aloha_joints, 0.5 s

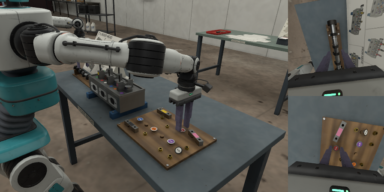R joints 93 70 -110 87 -88 73 -65, 454 -467 23, 0 0 -100, -99 15 0, 34. L joints 91 58 -97 91 -89 84 -65, 494 345 85, 0 0 -100, 99 -15 0, 45. Torso joints 358. Base. Camera -178 -865 504, 65 63 -43, 70 -71 1
[1.594, 1.006, -1.688, 1.584, -1.557, 1.471, -1.139, 0.36, 1.624, 1.227, -1.923, 1.516, -1.537, 1.271, -1.142, 0.27, 0.358, 0.000, 0.000, 0.000]

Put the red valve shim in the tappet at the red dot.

[1.594, 1.006, -1.687, 1.584, -1.557, 1.471, -1.140, 0.36, 1.601, 1.218, -1.926, 1.508, -1.540, 1.245, -1.140, 0.00, 0.358, 0.000, 0.000, 0.000]
